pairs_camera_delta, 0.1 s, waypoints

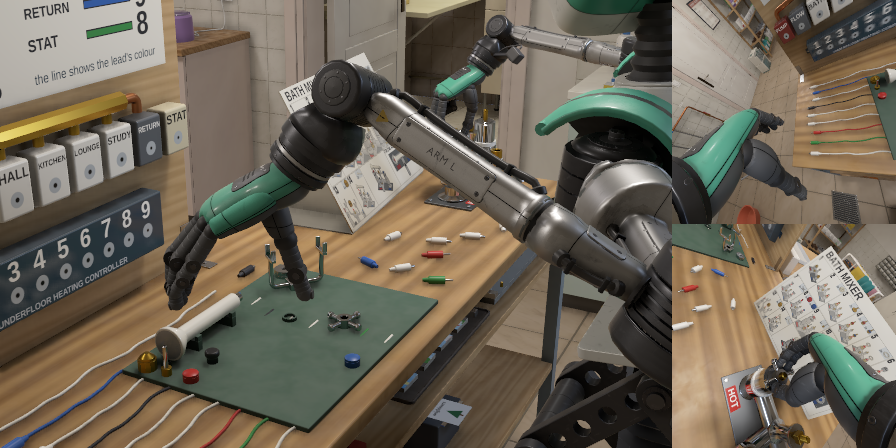R 240 -186 1848, 1 93 36, -97 10 -22, 24, tips 15 26 124, 23 65 125, 7 65 125, -10 43 56, -22 42 51. L -89 62 872, 0 93 37, 100 1 -1, 96, tips 15 12 123, 21 -106 124, 4 -106 125, -13 -107 122, -28 -104 102. Base. Camera 648, 0 -93 -36

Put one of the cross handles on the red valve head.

R: position x=+0 y=+0 z=+0 grip=+2 thumb thumb_x=+0 thumb_y=+0 thumb_z=+0 index index_x=+0 index_y=+2 index_z=+0 middle middle_x=+0 middle_y=+2 middle_z=+0 ring ring_x=+0 ring_y=+0 ring_z=+0 little little_x=+1 little_y=+0 little_z=+1 | L: position x=+0 y=+0 z=+0 | base forward=+0 left=+0 turn_left=+0.0
